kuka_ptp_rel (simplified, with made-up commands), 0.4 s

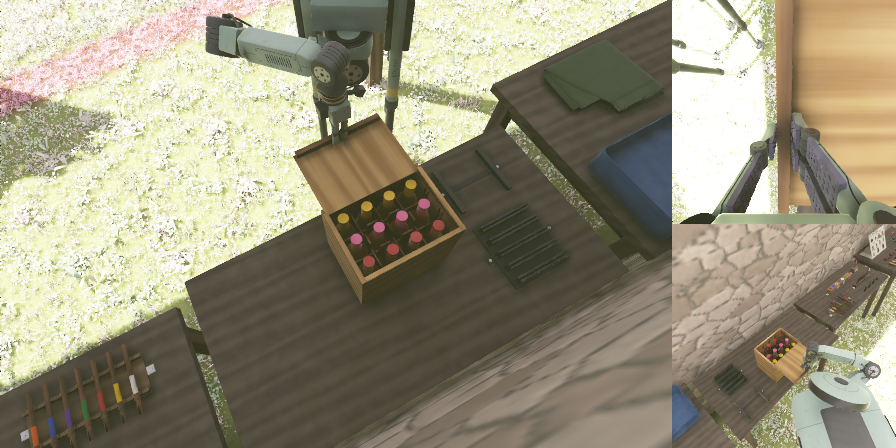R joints 80 110 -52 136 -49 99 -58, 478 -9 1011, 1 1 -100, 83 56 1, 16. Torso joints 614. Base. Camera 1102 114 1860, -38 -10 -92, -12 99 -6

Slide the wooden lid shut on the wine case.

PTP_REL {A1 -6.86, A2 3.47, A3 -5.66, A4 -5.45, A5 -2.73, A6 -2.45, A7 0.28}
GRIP(0.0)
